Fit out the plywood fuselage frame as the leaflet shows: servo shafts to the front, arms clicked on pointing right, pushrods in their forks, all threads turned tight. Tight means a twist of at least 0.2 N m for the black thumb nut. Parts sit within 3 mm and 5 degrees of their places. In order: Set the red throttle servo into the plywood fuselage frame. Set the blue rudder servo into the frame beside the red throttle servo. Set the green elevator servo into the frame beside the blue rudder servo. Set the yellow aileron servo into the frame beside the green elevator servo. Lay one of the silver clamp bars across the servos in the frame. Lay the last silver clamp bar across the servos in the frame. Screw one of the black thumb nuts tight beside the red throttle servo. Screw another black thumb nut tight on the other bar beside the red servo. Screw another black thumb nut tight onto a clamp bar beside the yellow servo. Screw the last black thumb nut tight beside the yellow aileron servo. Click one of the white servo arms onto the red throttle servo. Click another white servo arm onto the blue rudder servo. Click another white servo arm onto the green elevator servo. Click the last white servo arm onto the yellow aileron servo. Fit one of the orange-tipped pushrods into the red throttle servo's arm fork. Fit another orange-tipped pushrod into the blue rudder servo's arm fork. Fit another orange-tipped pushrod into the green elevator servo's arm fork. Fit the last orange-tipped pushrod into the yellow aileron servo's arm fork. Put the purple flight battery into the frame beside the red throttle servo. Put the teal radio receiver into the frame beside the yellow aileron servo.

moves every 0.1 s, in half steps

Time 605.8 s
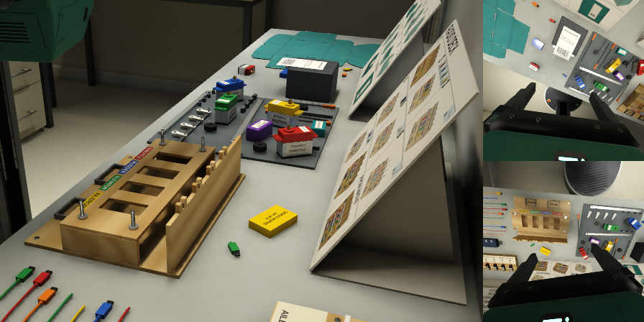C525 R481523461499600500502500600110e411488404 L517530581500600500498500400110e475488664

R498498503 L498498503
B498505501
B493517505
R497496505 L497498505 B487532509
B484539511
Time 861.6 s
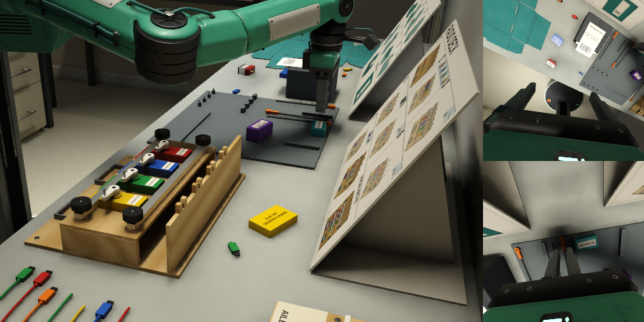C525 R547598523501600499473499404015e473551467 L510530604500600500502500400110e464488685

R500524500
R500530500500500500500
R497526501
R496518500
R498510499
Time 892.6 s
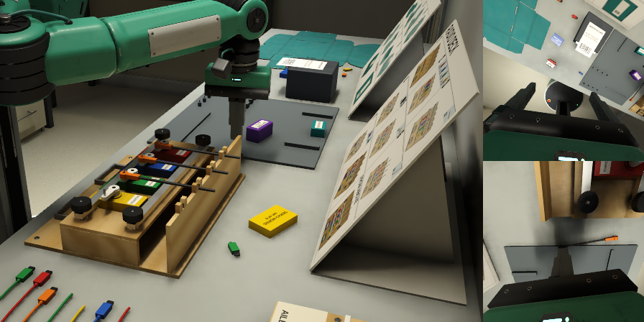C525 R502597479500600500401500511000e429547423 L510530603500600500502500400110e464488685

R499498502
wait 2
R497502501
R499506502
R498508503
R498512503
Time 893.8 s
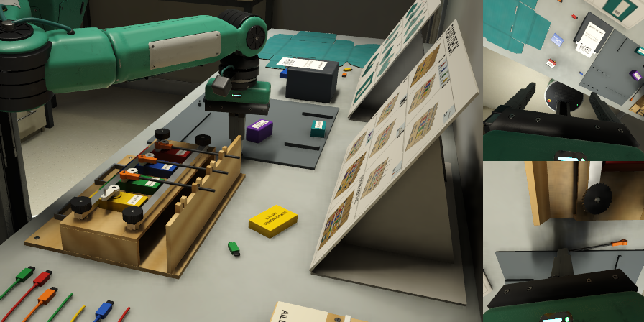C525 R503604479500600500401500511000e429549424 L510530603500600500502500400110e464488685

R497504501
hold
R498502503
hold
R499502506
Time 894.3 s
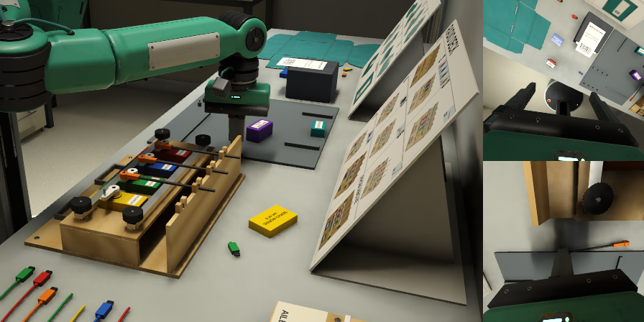C525 R503604479500600500401500511000e429549424 L510530603500600500502500400110e464488685

R497502508
R499502509
R497502508
R499502506
R499502506
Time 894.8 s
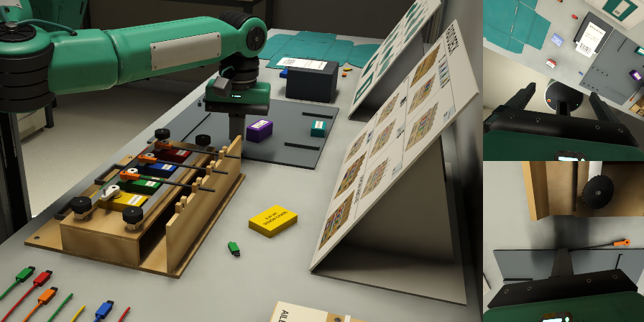C525 R503604481500600500401500511000e430549424 L510530603500600500502500400110e464488684

hold
R498496503
R497492501
R497490501
hold
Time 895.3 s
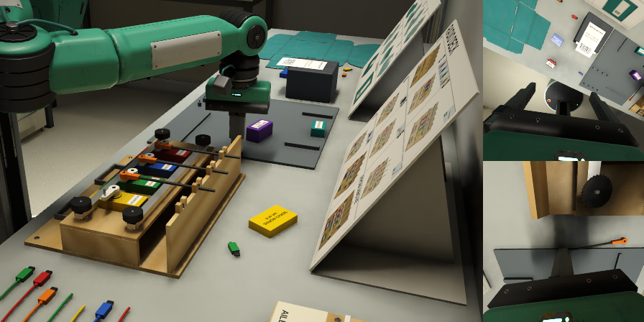C525 R503604481500600500401500511000e430549424 L510530603499600500502500400110e464488684

hold
hold
R499488502500492500500
R499480502500478500500
R501476503498452499500
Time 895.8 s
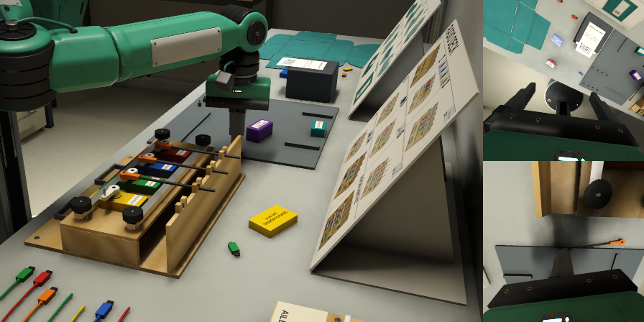C525 R503602481499600500400499504000e430549424 L510530603500600500502500400110e464488685

R501476503498426499515
R501480503499408502500
R501484503499400502500
R501488503500398500500e510492504
R501492503500398500500e508490503
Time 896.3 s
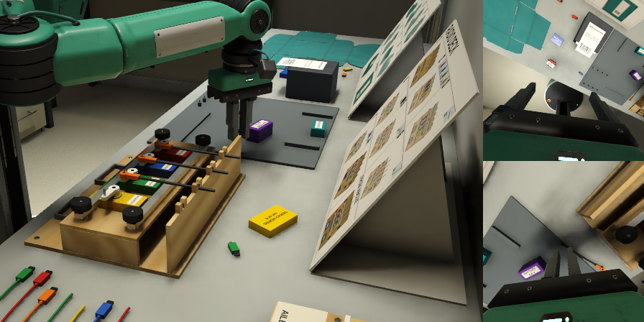C525 R503597481499600499428499431015e431547424 L510530603500600500502500400110e464488685

R499494502500404500500e506492501
R501494503500414500500
R499496502500436500500
R499498502500458500500
R499498502501480498500
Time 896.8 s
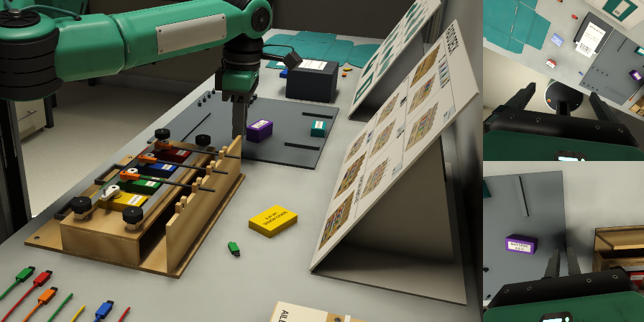C525 R504597481499600499486499401015e432545424 L510530603500600500502500400110e464488685

hold
hold
hold
R497506498
R496514495500502500500
R498526496
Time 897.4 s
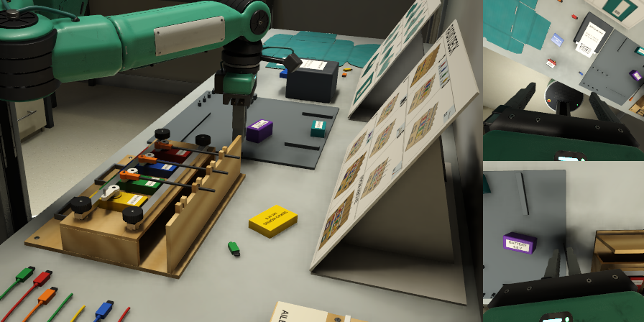C525 R504598481499600500488500401015e431546424 L510530603500600500502500400110e464488685

R498530499
R499526502
R499518502
R499510502
R497504501
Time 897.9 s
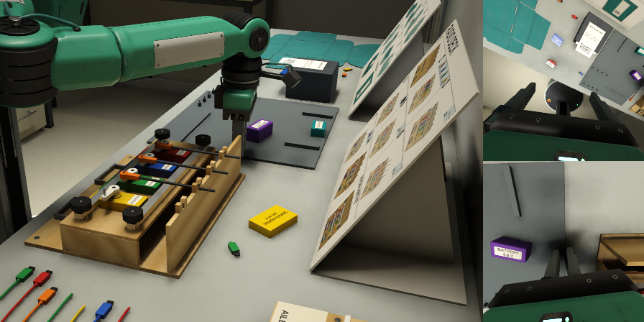C525 R504605480499600500488500401015e431548424 L510530603500600500502500400110e464488685

hold
hold
R499498502500500500485
hold
hold
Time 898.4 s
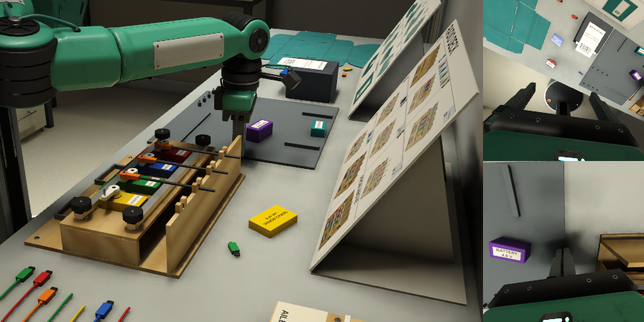C525 R504605480499600500488500401002e431548424 L510530603500600500502500400110e464488685

hold
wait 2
R498486503
R501476503
R515472509
R533480518499500502500
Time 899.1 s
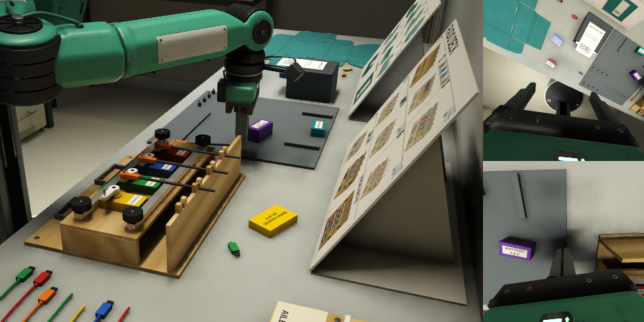C525 R506601482499600500488500401002e432547425 L509530603500600500502500400110e464488685

R554490526500500504500
R562500529501500506500
R548508525
R527512514
R509506505
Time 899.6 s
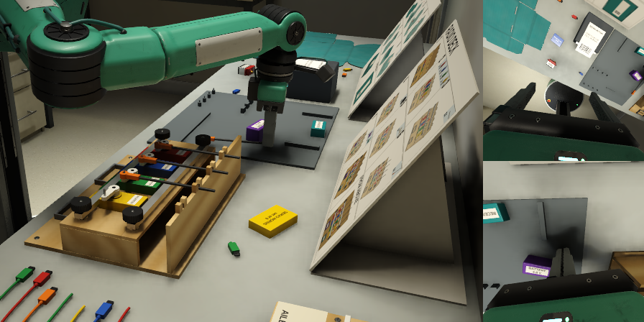C525 R518603487496600500488500401002e444550433 L510530603499600500501500400110e464488685

hold
R499498502
hold
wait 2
R499500502
R499502502
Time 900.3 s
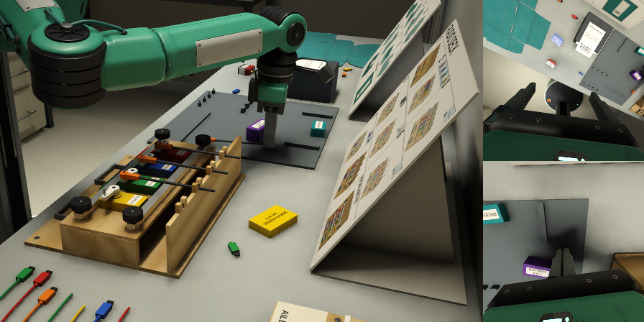C525 R518603487496600500488500401002e444551433 L510530603500600500502500400110e464488685

R497504501
R497504501
R497502501
R499502502
hold
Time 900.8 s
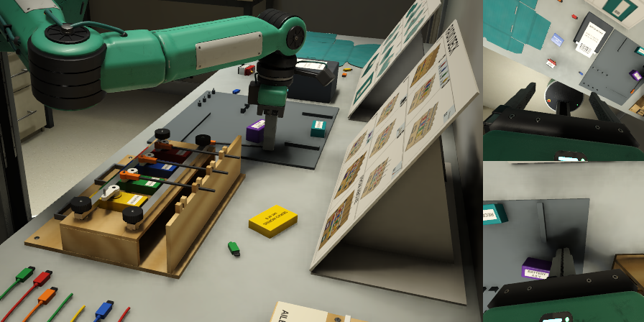C525 R518605487496600500488500401002e444551433 L510530603500600500502500400110e464488685

R497498501500500500513
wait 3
R499498502
hold
hold
R499486502
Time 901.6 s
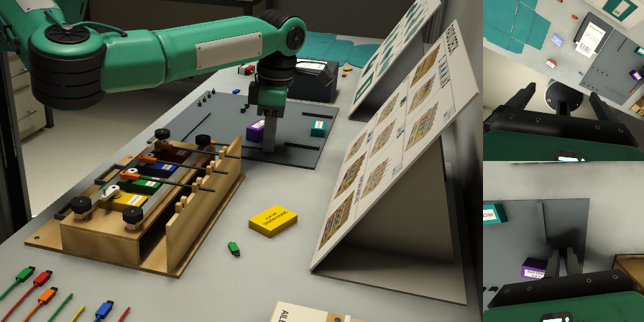C525 R518605487496600500488500401015e444551433 L510530603500600500502500400110e464488685

R497472501
R496458502
R492454502500500500505
R472460507
R448472508498500499500
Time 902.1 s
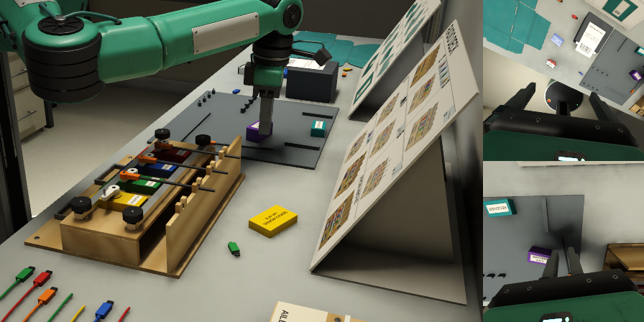C525 R514595487496600500488500401020e443548432 L510530603499600500502500400110e464488685

R421484510e460484470
R404492514499500497500
R407500513
R423508511
R448514508
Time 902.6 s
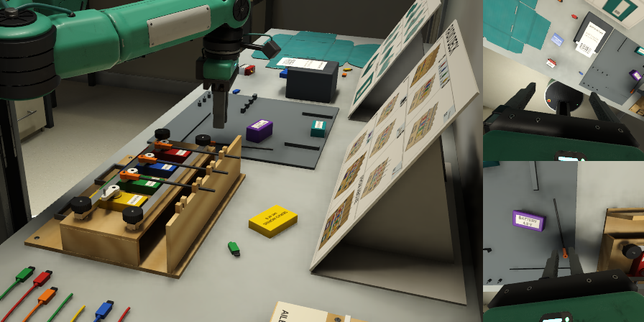C525 R493595490498600500488499401020e431545424 L509530603500600500502500400110e464487685

R471514505
R486508503
hold
hold
hold
R499506502
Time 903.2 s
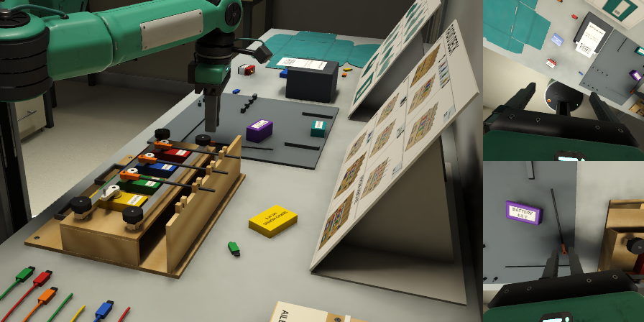C525 R491597490498600500488499401020e429545423 L510530603500600500502500400110e464487685

R499516502
R499526502
R499530502
R499526502
R499518502
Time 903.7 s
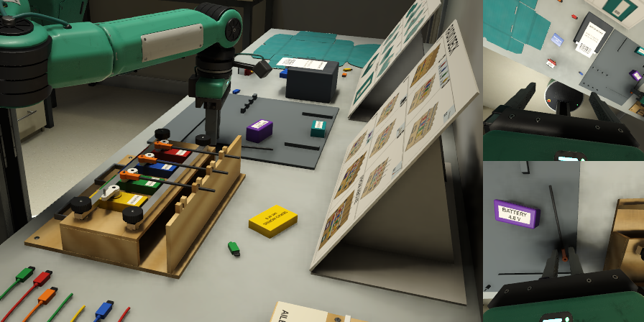C525 R491604490498600500488499401020e429547423 L510530603500600500502500400110e464487685

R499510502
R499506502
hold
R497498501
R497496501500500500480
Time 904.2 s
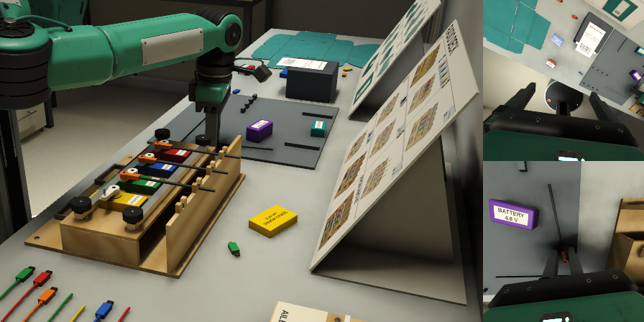C525 R491605490498600500488499401020e429548423 L510530603500600500502500400110e464487685

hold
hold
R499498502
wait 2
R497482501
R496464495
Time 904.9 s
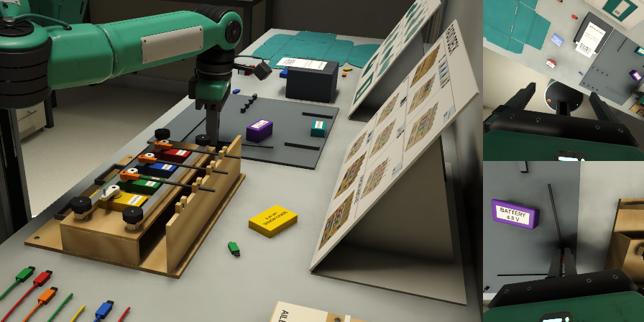C525 R491603490498600500488500401006e429548423 L510530603500600500502500400110e464487685

R490442475
R483428452498502499500
R473424422498506499500
R464434398500506500500
R460446381500506500500
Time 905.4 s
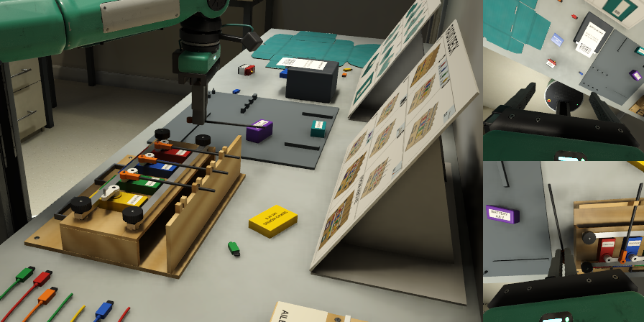C525 R485586471498600500485499401006e415538417 L510530603500600500501500400110e464487685

R458458378500506500500
R456470377500508500500
R456476374498508499500
R454484373498506499500
R455488371498506499500e420468500
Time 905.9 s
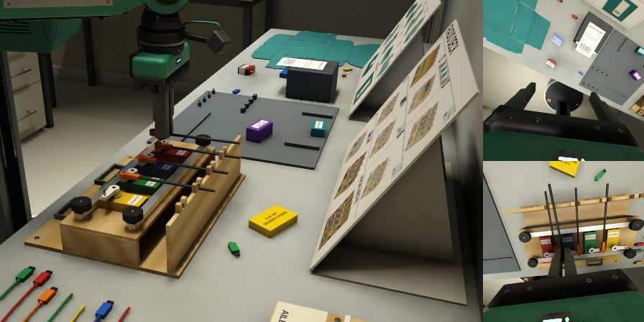C525 R474580438499600500479500402006e387524412 L510530603500600500502500400110e464488685

R457494372500508500500e431474505
R459498376498508499500e442476506
R462506390498506499500
R470510411498504499500
R480512438
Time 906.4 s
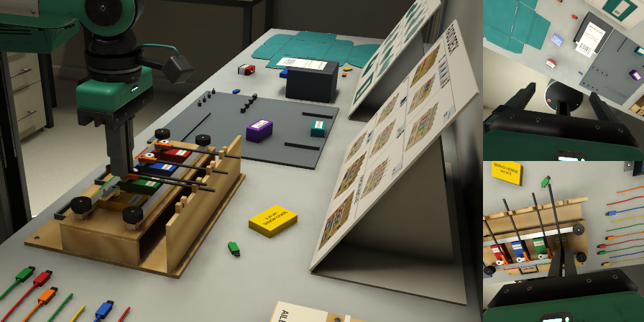C525 R465581409499600500473500404006e373518414 L510530603500600500502500400110e464488685

R488514467497502501500
R494508487
hold
hold
R498498503
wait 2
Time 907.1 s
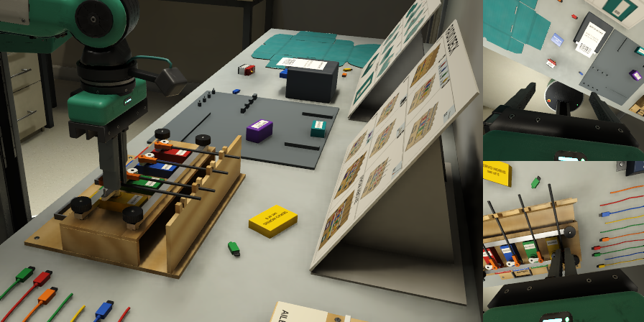C525 R464583406499600499473499404006e372517414 L510530603500600500502500400110e464488685

R499504502
R498508503503500499500
R496508502
R497506501
R499504502
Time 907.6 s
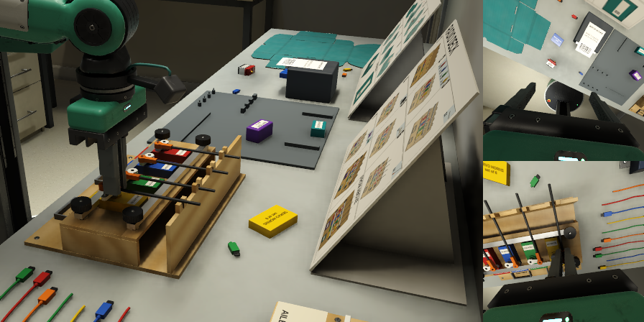C525 R464585406499600500472500404006e372517414 L510530603500600500502500400110e464488685

R499502502
R499500502
hold
hold
R498502503
R498506503
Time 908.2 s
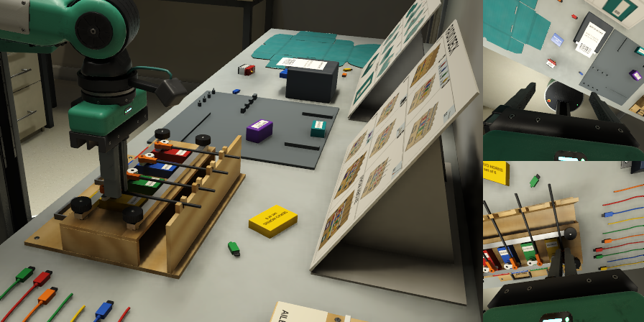C525 R464586406499600500472500404006e373517414 L510530603500600500502500400110e464488685

R497506501
R497504501
hold
R499498502500500500511
hold
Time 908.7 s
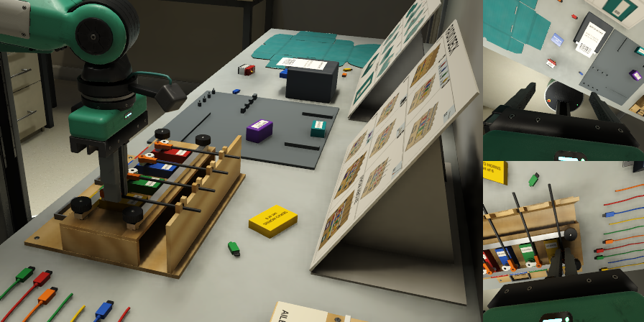C525 R464587406499600500473500404016e373517414 L510530603500600500502500400110e464488685

hold
hold
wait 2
R498484503
R500472507498498499500
R509468524498492499500
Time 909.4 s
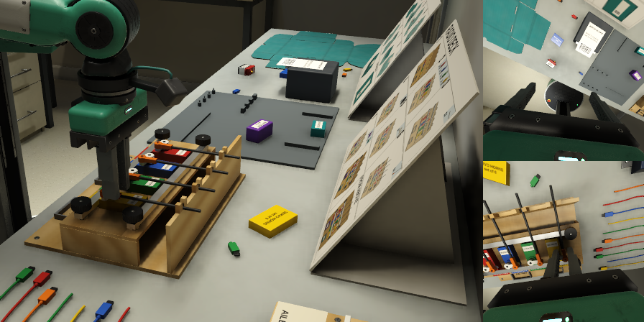C525 R464585407499600500473500404017e372517414 L510530603500600500502500400110e464488685

R520470548500482500500
R535476576500472500500
R548480598500462500527
R556484612500456500500
R558490616500456500500
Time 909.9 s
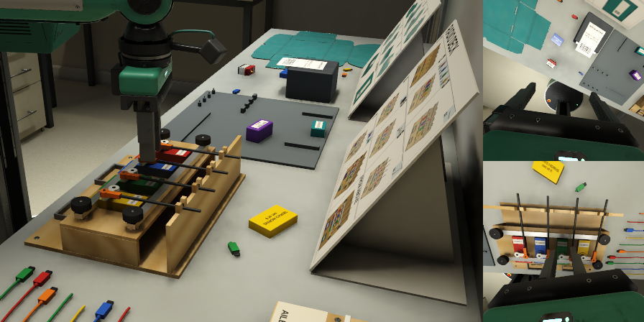C525 R474580427499600500500500400038e383522412 L510530603500600500502500400110e464488685

R560494617500456500500
R560496617500454500500
R560500617500454500500e610542512
R561504615500456500500e610542521
R561504615501454498500e615542531
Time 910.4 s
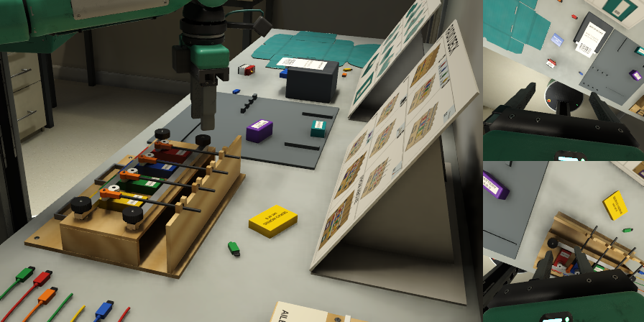C525 R491579457499600499540500408044e409534415 L510530603500600500501500400110e464487685

R558512616500454500500e613540537
R559514614500456500500
R558518616500456500500
R557526613501456498500
R551534607501458498500
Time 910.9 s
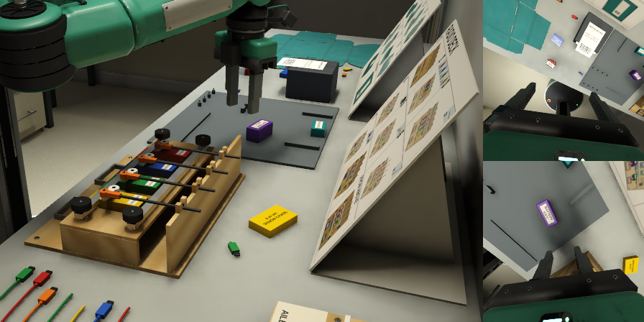C525 R506585486499600499574500432044e438544427 L510530603500600500502500400110e464487685

R541540589501464498500
R530544566501474498500
R517538537501486498500
R506530518
R501516506
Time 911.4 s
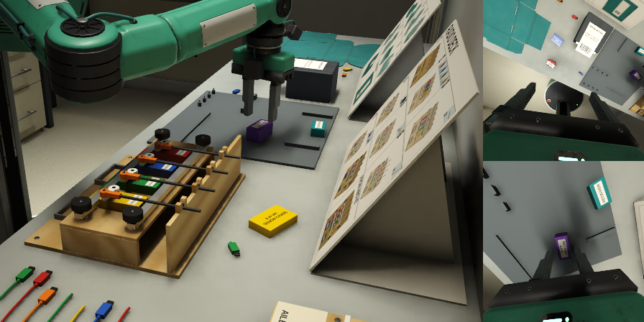C525 R514595501499600500586500449044e449550437 L510530604500600500502500400110e464487685

R499504502
hold
hold
R497504501
R497512501
R497516501
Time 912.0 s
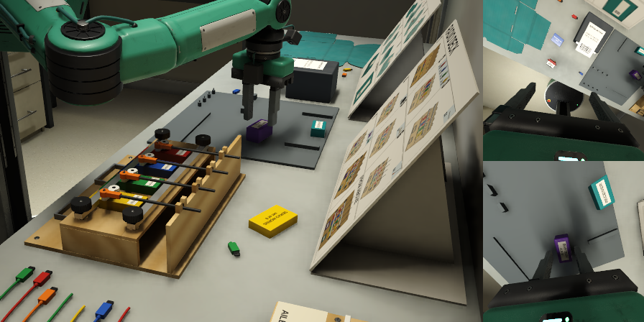C525 R514598501500600500586500448044e449551437 L510530604500600500502500400110e464487685

R499514502
R499514502
R499512502
R497508501
R497506501
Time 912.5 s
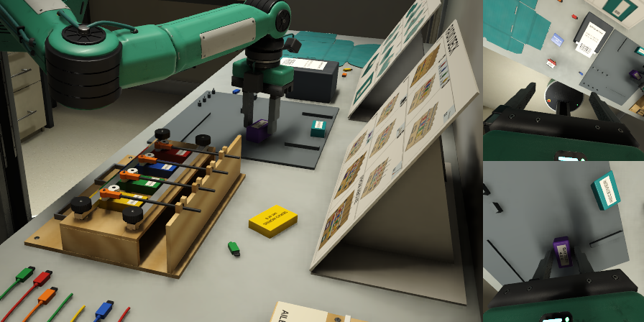C525 R514601502499600500586500448044e448552437 L510530603500600500502500400110e464487685

hold
hold
R499496502498500499460
R499496502498500499460
R499498502500500500460
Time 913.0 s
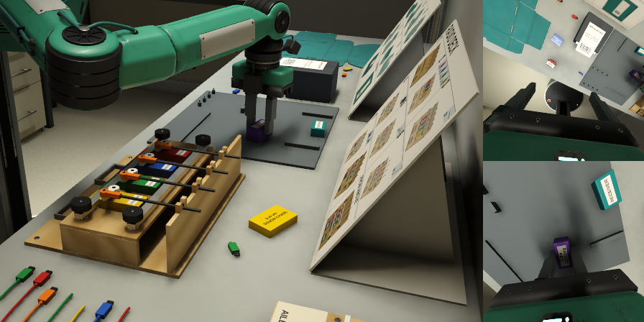C525 R514602501500600499586500448029e448552437 L510530603500600500502500400110e464487685

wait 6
R497500501
hold
hold
R498486499
R495470497500498500500
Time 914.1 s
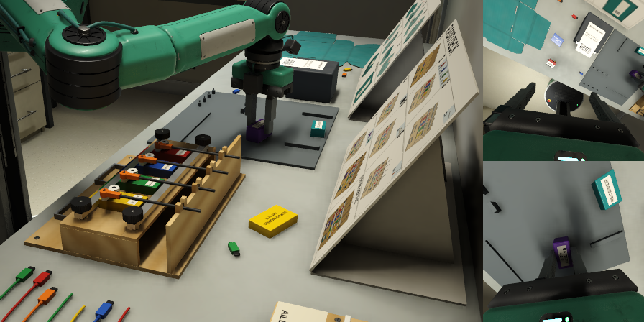C525 R514601501500600499586500448029e448552437 L510530604500600500502500400110e464488685

R483446489
R465428476500496500500
R442424457500494500500
R421432442500490500500
R407446431499488502500
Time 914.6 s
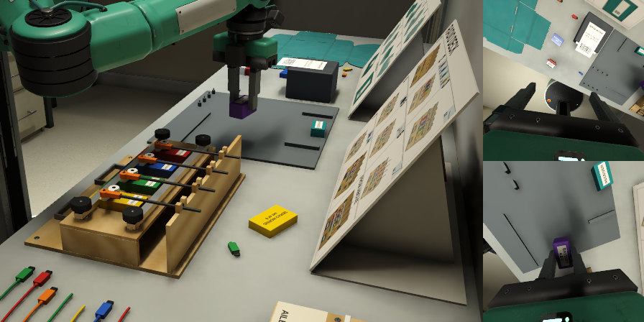C525 R503585493500600499588499453029e439545428 L510530604499600500501500400110e464487685

R403458426499488502500
R399472424500488500500
R395484423500488500500
R395492423499488502500
R395500423499488502500
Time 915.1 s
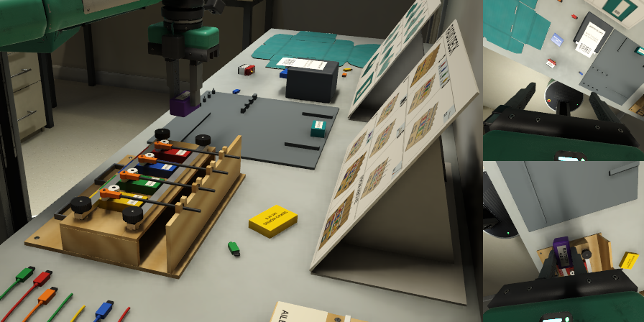C525 R477579473500600499593499463029e406533414 L510530603499600500502500400110e464488685

R399510424500488500500
R401522427500488500500e357438499
R415534436499490502500
R433548449500492500500
R460558470
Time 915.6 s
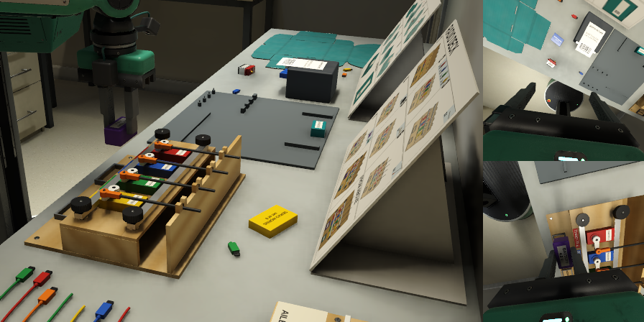C525 R454587455500600499596500472029e372518414 L509530603500600500502500400110e464488685

R484560488
R497550498499500502500
R499534502
R498516503
hold
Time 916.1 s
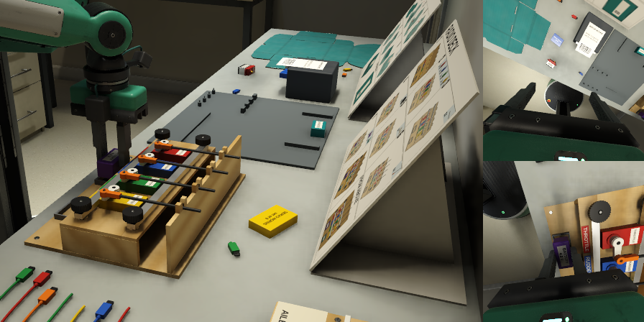C525 R452598453499600499596500473029e373517414 L510530603499600500501500400110e465488684

hold
hold
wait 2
R499498502
R499500502
R499504502
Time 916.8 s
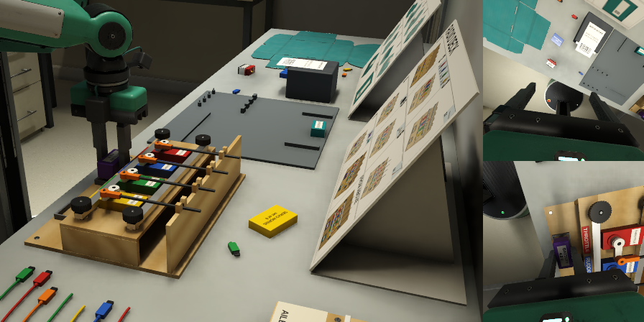C525 R452599453500600499596500473029e373517414 L510530603500600500502500400110e464488685

R499506502
R499506502
R497506501
R497506501
R498506503
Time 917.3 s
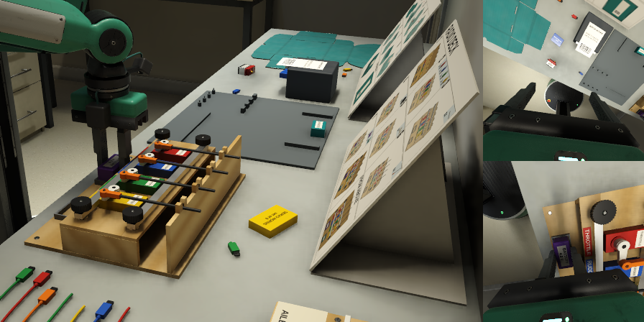C525 R452601453500600499596500473029e374517414 L510530603500600500502500400110e464488685

hold
hold
hold
R497500501500500500510
R497500501500500500509
hold
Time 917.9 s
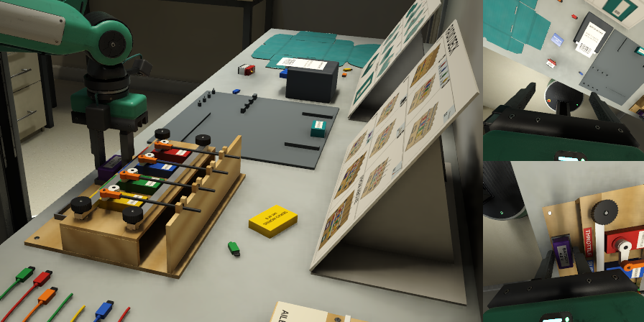C525 R452602453500600499596500473038e374517414 L510530603500600500502500400110e465488684

hold
R499490502
R499478502
R499460502
R501444503
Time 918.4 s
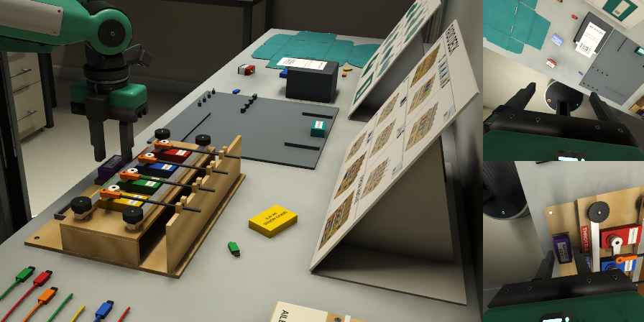C525 R452596453500600499596500473038e373517414 L510530603500600500502500400110e465488684

R513438513
R537446528
R565458543500498500500
R587468556
R599476564500496500504
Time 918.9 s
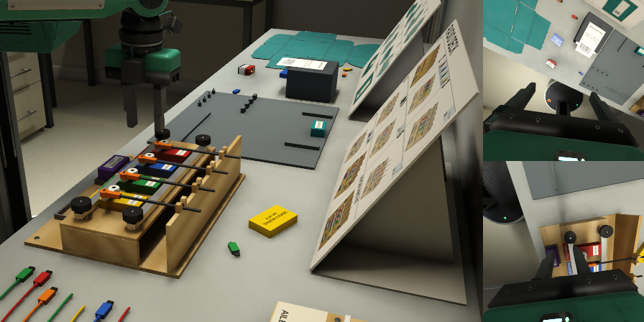C525 R467585463500600499596500474038e387524412 L510530603500600500502500400110e465488684

R605482570
R606486568e645556524
R606490568500498500500e643550539
R607492566498496499500e634540545
R606502568
